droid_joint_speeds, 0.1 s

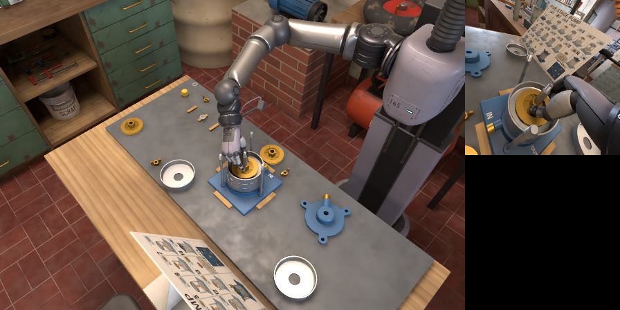R joints 86 70 90 92 -62 -51 -12, 525 -215 970, -15 35 -92, 87 49 4, 9, tips 13 25 105, 12 55 106, 5 37 54, -8 35 48. Torso joints 782. Base. Camera 937 213 1755, -41 -47 -78, -73 68 -3

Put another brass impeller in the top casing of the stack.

[0.00, 0.00, 0.00, 0.00, 0.00, 0.00, 0.00, 0.84, -0.001, -0.023, 0.001, -0.001, 0.017, 0.003, 0.000, 0.000, 0.000, 0.000, 0.000, 0.000, 0.000, 0.000, 0.000, 0.00]
